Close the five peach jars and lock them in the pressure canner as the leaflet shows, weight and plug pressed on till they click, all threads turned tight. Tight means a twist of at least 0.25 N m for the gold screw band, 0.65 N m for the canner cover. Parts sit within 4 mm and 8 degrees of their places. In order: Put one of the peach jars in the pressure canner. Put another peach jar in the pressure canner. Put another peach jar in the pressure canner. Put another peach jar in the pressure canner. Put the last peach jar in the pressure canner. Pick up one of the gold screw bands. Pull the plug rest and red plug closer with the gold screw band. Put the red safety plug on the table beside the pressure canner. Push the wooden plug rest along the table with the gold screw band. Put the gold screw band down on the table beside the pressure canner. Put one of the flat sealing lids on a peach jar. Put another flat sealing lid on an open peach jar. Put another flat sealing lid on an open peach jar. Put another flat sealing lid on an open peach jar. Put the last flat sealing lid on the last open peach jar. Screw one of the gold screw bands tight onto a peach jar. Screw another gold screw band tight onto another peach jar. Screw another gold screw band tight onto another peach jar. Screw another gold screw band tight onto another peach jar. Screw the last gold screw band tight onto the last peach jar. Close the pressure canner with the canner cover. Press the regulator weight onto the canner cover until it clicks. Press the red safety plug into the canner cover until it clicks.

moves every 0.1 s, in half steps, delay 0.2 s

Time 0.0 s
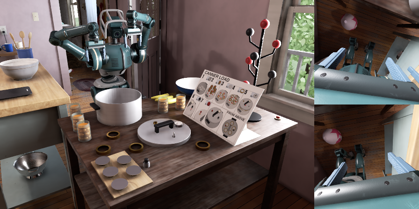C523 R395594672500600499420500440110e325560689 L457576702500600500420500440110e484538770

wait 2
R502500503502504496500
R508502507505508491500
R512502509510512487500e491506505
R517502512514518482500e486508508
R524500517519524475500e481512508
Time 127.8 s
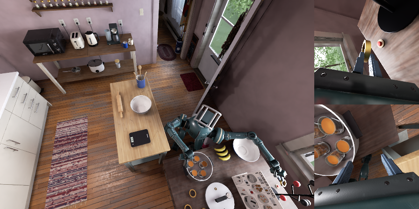C557 R584840316500600500400500497076e545796379 L830862274552558438463581545014e766824374

L472500460498506499500 B499500514
L467502457500508500500 B499500517
L462500449500508500500 B499500519
L459500444500508500500 B499500520
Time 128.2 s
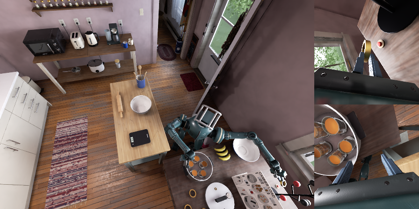C557 R587840314500600500400500493076e546796376 L830862273552559438463581545014e767825374

L455500442500508500500 B499500521
L455502442500510500500 B499500523
L455502439500510500500 B499500523
L455500439499510502500 B499499523
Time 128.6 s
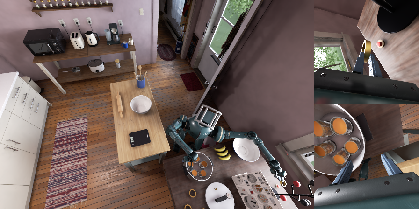C557 R593840311500600500401500488076e549796371 L830862273552559438462581545014e769827375

L457500440497508500500 B498499522
L460498445498508499500 B498500521
L464500450500508500500 B499500518
L468502455500506500500 B500500516
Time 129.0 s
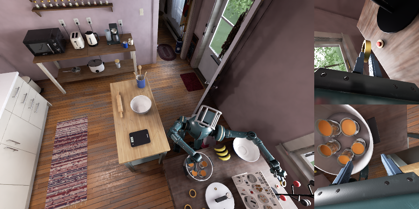C557 R600840309500600500402500481076e552796365 L830862274552559438462581545014e772833377

L470500462500506500500 B500500514
L478500472 B499500512
L485500480500504500500 B499500508
L492498487 B500500505
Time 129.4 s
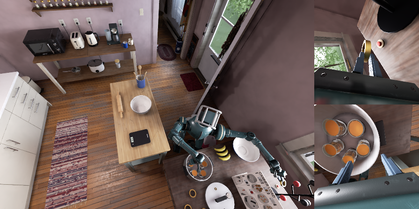C557 R605840307500600500403500476076e555796361 L830862274552559438462581545014e774839377

hold
hold
hold
L498500499
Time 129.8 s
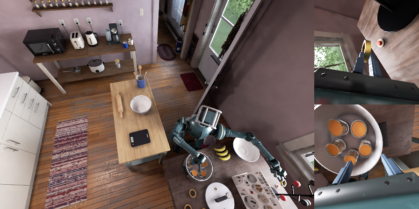C557 R607840306500600500403500474076e556796360 L831862274552559438462581545014e774841377

hold
hold
hold
L485478514520508502500
L469458530541516504500
